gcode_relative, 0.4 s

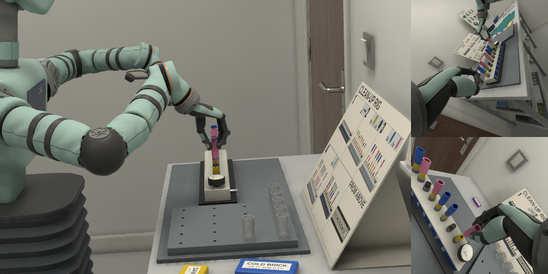R 539 -98 141, 7 2 -100, 95 31 7, 9, tips 13 28 105, 21 52 106, 5 48 105. L 428 288 145, 17 -20 -97, -62 74 -26, 0, tips 28 -65 80, 24 -92 102, 5 -34 53. Base. Camera 549 -1659 576, -2 97 -26, 100 0 -7

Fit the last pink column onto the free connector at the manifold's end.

T1 G91 G1 X-0.6 Y-2.8 Z-8.1 A1.5 B1.4 C0.0 S0.0
